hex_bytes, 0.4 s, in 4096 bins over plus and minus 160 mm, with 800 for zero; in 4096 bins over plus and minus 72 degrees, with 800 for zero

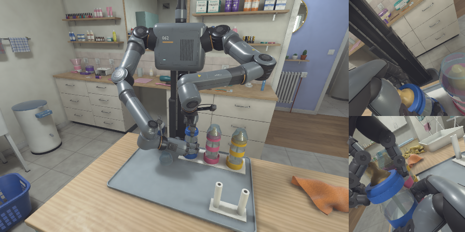R 78 472 663, 60 43 67, 74 1 -67, 54, tips 17 11 124, 27 82 125, 6 82 124, -13 42 58. L 83 393 665, 1 100 -2, -10 -2 -100, 54, tips 17 -10 124, 27 -80 125, 6 -81 124, -14 -43 57. Camera 550, 0 44 90, 100 0 0

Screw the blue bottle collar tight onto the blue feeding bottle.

80180180180180080096C8008008008008008008008008007FE80F7F380D8247F97FF7FBD4197C800800800800800800800800800800800800
